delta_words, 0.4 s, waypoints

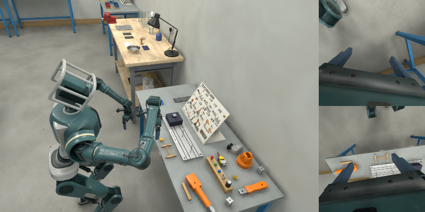R 7 889 891, 0 100 0, -38 0 92, 110. L -202 1272 1344, 1 100 0, 39 0 92, 110. Base. Camera 1956, 3 62 78, 100 -5 0

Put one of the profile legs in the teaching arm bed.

R right 0 L right 0 B504463531
